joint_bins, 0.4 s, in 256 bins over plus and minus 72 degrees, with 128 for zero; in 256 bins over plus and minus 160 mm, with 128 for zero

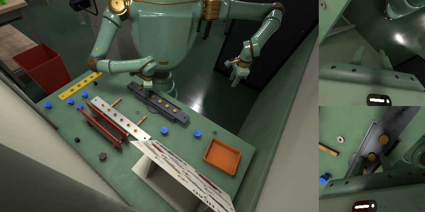R joints 52 30 -75 122 103 -134 38, 320 -109 923, 1 -8 -100, -100 -8 0, 43. L joints 115 83 -121 126 -123 96 -80, 341 374 1030, 0 0 -100, -100 8 0, 42. Torso joints 398. Base. Camera 953 -67 1657, -58 3 -81, 3 100 2

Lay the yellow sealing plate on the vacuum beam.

131 129 127 130 132 127 130 99 128 128 128 128 128 128 128 98 128 128 128 128
